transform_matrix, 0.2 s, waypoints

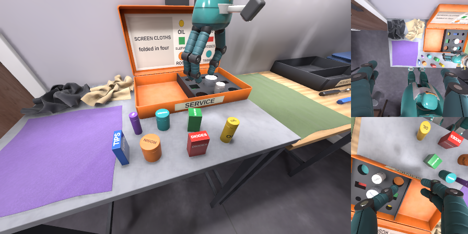R 453 -165 114, -1 1 -100, -44 90 1, 46, tips 0 -32 145, 12 31 146, -12 31 147. L 484 148 469, 0 0 -100, 0 -100 0, 126, tips 0 75 145, 12 -74 147, -12 -74 147. Base. Head -15 42. Camera 189 -22 228, 72 -19 -67, -26 -97 0
right matrix: -0.900 -0.436 -0.008 0.453 -0.436 0.900 0.010 -0.165 0.003 0.012 -1.000 0.114; gripper: 0.046; thumb: 0.000 -0.032 0.145; index: 0.012 0.031 0.146; middle: -0.012 0.031 0.147
left matrix: 1.000 -0.001 -0.003 0.484 -0.001 -1.000 -0.004 0.148 -0.003 0.004 -1.000 0.469; gripper: 0.126; thumb: 0.000 0.075 0.145; index: 0.012 -0.074 0.147; middle: -0.012 -0.074 0.147
base: 0.000 0.000 0.000
head: -0.262 0.734

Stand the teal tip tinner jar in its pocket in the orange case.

right matrix: -0.850 -0.527 0.000 0.437 -0.527 0.850 0.007 -0.127 -0.004 0.006 -1.000 0.116
left matrix: 1.000 -0.001 -0.002 0.483 -0.001 -1.000 -0.004 0.147 -0.002 0.004 -1.000 0.469
